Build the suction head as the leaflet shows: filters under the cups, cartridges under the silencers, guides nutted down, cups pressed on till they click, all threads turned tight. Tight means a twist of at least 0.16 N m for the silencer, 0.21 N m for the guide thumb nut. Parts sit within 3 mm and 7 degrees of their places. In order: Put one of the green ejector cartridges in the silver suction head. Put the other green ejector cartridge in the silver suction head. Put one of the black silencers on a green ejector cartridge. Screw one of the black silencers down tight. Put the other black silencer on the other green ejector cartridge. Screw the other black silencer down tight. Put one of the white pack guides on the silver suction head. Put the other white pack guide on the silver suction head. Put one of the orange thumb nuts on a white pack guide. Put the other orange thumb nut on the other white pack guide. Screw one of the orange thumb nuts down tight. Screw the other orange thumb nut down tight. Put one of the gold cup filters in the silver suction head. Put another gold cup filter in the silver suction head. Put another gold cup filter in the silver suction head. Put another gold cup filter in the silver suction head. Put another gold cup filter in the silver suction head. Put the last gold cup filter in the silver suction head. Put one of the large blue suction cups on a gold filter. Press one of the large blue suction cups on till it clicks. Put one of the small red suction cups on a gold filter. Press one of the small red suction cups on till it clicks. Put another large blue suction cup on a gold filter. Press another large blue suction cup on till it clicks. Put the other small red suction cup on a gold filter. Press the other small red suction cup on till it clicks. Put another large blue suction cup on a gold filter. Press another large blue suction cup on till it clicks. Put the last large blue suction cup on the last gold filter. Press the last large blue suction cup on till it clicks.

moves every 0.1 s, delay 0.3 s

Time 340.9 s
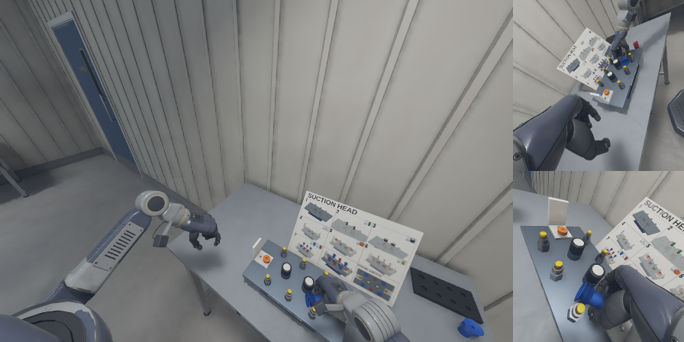C532 R553668314483599500503500600015t515526624i515569625m507543574r490540566l478539560e593629216 L459630339500600500404500473022t515479624i515427625m506457574r490460566l479461560e396609275

R500490498t501509498i501492498m500500497r500500498l501500497
R500483499t501515496i501488497r500500497
R499474499m500500497l501500497
R496461501500501500500i502488497m500500497r500500497l501500497
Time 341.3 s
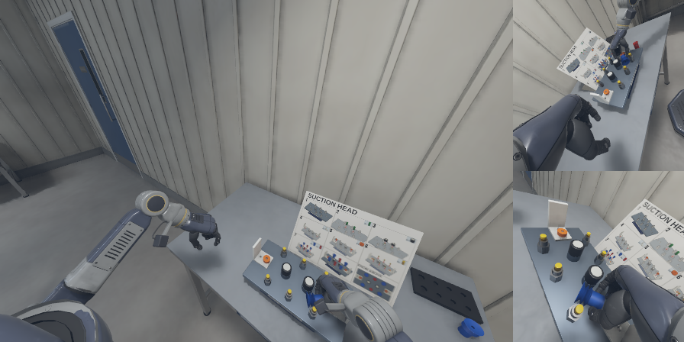C532 R553665314483599500503500600013t515527624i515567625m507543573r490540565l479539559e593629217 L459630339500600500404500473022t515479624i515427625m506457574r490460566l479461560e396608275

R494451502m500500497r500500497
R491448504500502500500m500500497l500500498e507497539
R489449505500502500500t501512497m500500497r500500497l500500498e514489548
R488449505500502500500e517481554
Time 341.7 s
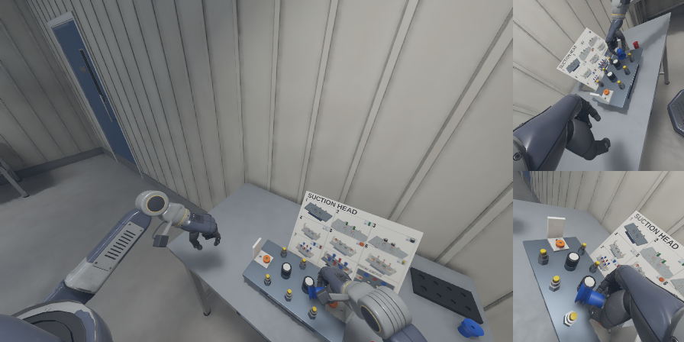C532 R551648315483599501504500600011t515529623i515566625m507544569r491540561l480539555e593630224 L459630339500600500404500473022t515479624i515427625m506457574r490460566l479461560e396609275

R488448506500502501500t501512497m500500497r499501497l500501498e516474557
R488447505500502501500e512469557
R492449503e508467550
R510461497500501500500t502512497i502488497m500501498r500501499l500501499e510477523
